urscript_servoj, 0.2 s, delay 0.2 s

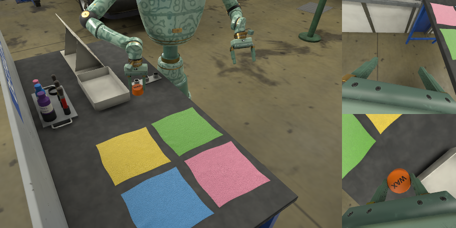R joints 43 53 -68 103 71 -86 89, 430 -292 114, 22 -4 -98, -24 -97 -1, 57. L joints -17 38 -4 126 37 -73 48, 382 328 158, 64 0 -77, 0 -100 0, 110. Torso joints 483. Base. Camera 1547 -421 885, -73 20 -65, 26 96 0
servoj([0.7468, 0.9183, -1.1871, 1.7965, 1.2448, -1.4927, 1.5612]) # right
rq_move(123) # right
servoj([-0.3032, 0.6621, -0.0680, 2.2053, 0.6446, -1.2722, 0.8354]) # left
rq_move(0) # left
set_torso([0.483])
set_base([0.000, 0.000, 0.0000])

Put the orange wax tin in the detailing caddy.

servoj([0.6468, 1.1506, -1.1548, 1.9365, 1.2323, -1.3998, 1.6614]) # right
rq_move(136) # right
